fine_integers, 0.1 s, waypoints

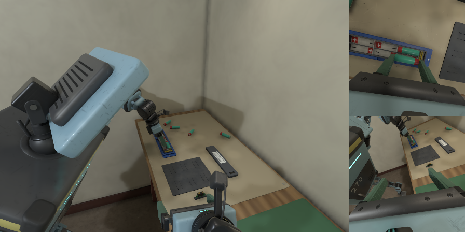R 465 -64 247, -29 82 -49, 96 27 -10, 110. L 355 486 55, 31 11 -94, 33 -94 0, 64. Base. Camera 455 -368 623, -4 90 -44, 100 3 -2
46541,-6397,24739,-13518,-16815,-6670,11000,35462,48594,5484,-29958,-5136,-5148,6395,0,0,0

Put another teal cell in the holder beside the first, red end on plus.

46524,-6388,24805,-13518,-16813,-6669,11000,35746,48531,4613,-30322,-5214,-3983,5483,-28,-18,0
